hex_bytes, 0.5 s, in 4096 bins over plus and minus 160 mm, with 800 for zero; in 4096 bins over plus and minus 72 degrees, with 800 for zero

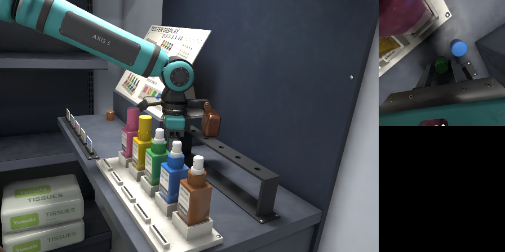R -22 336 772, 1 100 0, -15 0 99, 43. Camera 1165, 3 31 95, 100 -9 0

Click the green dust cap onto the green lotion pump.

8097FB8047FE805800FFF
